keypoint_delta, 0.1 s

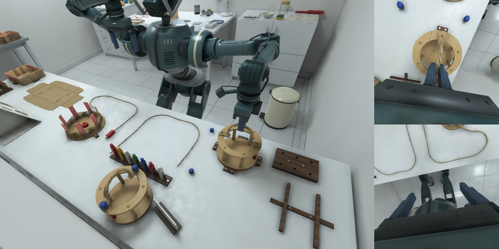R -306 303 854, 0 100 0, -88 0 47, 110. L 161 464 459, -1 100 0, 48 1 88, 9. Base. Camera 1407, -5 69 72, 100 7 0

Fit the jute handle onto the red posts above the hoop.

L500500500510500519490500481 B500500500
